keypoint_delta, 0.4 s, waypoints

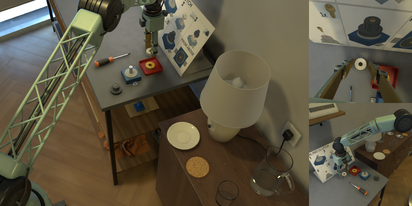R 29 1237 1354, 0 100 0, 39 0 -92, 66. Camera 1266, 3 78 62, 100 -4 0

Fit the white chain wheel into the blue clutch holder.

R500503500509500479491500521
